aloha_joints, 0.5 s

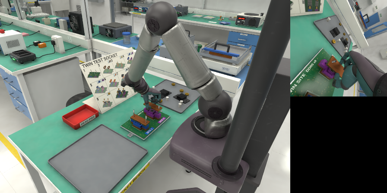R joints -23 37 -25 114 -29 50 107, 397 -96 74, -29 0 -96, 2 -100 -1, 19, tips 17 23 107, 17 70 107, 6 45 63, -10 43 56, -22 42 51. Torso joints 675. Base. Camera -96 616 680, 52 -67 -53, -79 -62 1
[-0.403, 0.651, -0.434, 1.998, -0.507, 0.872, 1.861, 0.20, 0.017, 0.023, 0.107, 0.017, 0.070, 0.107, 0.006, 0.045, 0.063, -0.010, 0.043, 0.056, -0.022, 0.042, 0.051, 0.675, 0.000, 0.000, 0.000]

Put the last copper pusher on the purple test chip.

[-0.385, 0.723, -0.412, 1.990, -0.513, 0.818, 1.902, 0.04, 0.018, 0.038, 0.101, 0.020, 0.055, 0.101, 0.006, 0.045, 0.063, -0.011, 0.042, 0.056, -0.021, 0.041, 0.051, 0.675, 0.000, 0.000, 0.000]
